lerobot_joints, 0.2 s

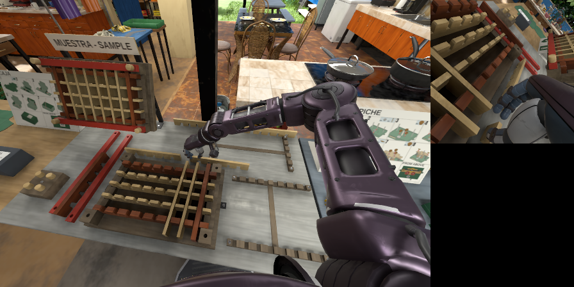R joints 95 26 -119 99 90 -27 -4, 484 26 113, 5 -3 -100, 26 96 -1, 19, tips 12 24 105, 20 55 105, 5 55 106, -8 34 56, -18 33 50. Torso joints 707. Base. Camera 128 -11 604, 64 -8 -76, -12 -99 0
{"j1.pos": 95.3, "j2.pos": 26.4, "j3.pos": -118.8, "j4.pos": 98.8, "j5.pos": 90.0, "j6.pos": -26.7, "j7.pos": -4.2, "grip.pos": 24, "thumb_x.pos": 12.5, "thumb_y.pos": 23.5, "thumb_z.pos": 104.5, "index_x.pos": 19.9, "index_y.pos": 54.9, "index_z.pos": 105.1, "middle_x.pos": 5.3, "middle_y.pos": 55.5, "middle_z.pos": 105.7, "ring_x.pos": -8.1, "ring_y.pos": 34.0, "ring_z.pos": 55.5, "little_x.pos": -18.2, "little_y.pos": 32.6, "little_z.pos": 49.8, "t1.pos": 706.6, "forward.pos": 0.0, "left.pos": 0.0, "turn_left.pos": 0.0}

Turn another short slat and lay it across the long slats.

{"j1.pos": 95.9, "j2.pos": 29.2, "j3.pos": -119.8, "j4.pos": 99.5, "j5.pos": 86.4, "j6.pos": -26.2, "j7.pos": 1.2, "grip.pos": 24, "thumb_x.pos": 12.5, "thumb_y.pos": 23.6, "thumb_z.pos": 104.5, "index_x.pos": 19.9, "index_y.pos": 55.6, "index_z.pos": 105.2, "middle_x.pos": 5.3, "middle_y.pos": 55.6, "middle_z.pos": 105.7, "ring_x.pos": -8.1, "ring_y.pos": 34.1, "ring_z.pos": 55.0, "little_x.pos": -18.0, "little_y.pos": 32.6, "little_z.pos": 49.9, "t1.pos": 706.6, "forward.pos": -0.1, "left.pos": 0.1, "turn_left.pos": 0.0}
